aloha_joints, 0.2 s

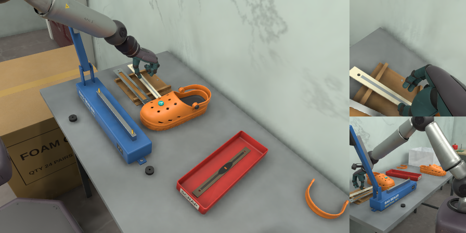R joints -4 38 -2 87 -23 18 32, 683 17 858, 3 -1 -100, 98 -17 3, 31, tips 15 23 124, 23 70 126, 7 70 125, -9 40 66, -21 39 59. Torso joints 575. Camera 144 -644 1468, 54 47 -70, 73 -68 9
[-0.063, 0.667, -0.027, 1.522, -0.405, 0.313, 0.563, 0.33, 0.015, 0.023, 0.124, 0.023, 0.070, 0.126, 0.007, 0.070, 0.125, -0.009, 0.040, 0.066, -0.021, 0.039, 0.059, 0.575]

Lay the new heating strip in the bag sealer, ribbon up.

[-0.066, 0.704, -0.037, 1.531, -0.403, 0.268, 0.575, 0.33, 0.015, 0.023, 0.124, 0.024, 0.070, 0.126, 0.007, 0.070, 0.125, -0.009, 0.040, 0.066, -0.021, 0.038, 0.058, 0.575]
